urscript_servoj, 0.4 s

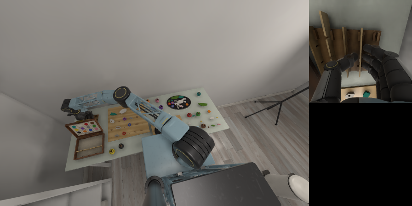R joints -33 97 78 51 -91 76 90, 553 747 36, 4 0 -100, 99 -9 4, 11, tips 0 -19 176, 30 16 178, 0 16 179, -30 16 178. Torso joints 707. Base. Head -12 57. Camera 9 190 984, 53 -11 -84, -20 -98 0
servoj([-0.5744, 1.6917, 1.3680, 0.8862, -1.5824, 1.3329, 1.5735])
rq_move(236)
set_thumb([0.000, -0.019, 0.176])
set_index([0.030, 0.016, 0.178])
set_middle([0.000, 0.016, 0.179])
set_ring([-0.030, 0.016, 0.178])
set_torso([0.707])
set_base([0.000, 0.000, 0.0000])
set_head([-0.2043, 0.9982])

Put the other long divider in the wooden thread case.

rq_move(255)
set_thumb([0.000, -0.011, 0.176])
set_index([0.030, 0.008, 0.178])
set_middle([0.000, 0.008, 0.179])
set_ring([-0.030, 0.009, 0.178])
set_base([0.000, 0.000, -0.0003])
